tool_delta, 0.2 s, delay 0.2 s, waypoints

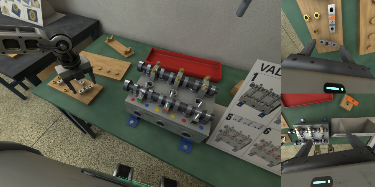R 279 111 296, 0 100 0, 97 0 -25, 110. L -244 417 353, 0 100 0, 79 0 61, 78. Base. Head 14 53. Camera 470, 0 80 60, 100 0 0

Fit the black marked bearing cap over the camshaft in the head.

R500501500 L500500518500500498500 B500500500
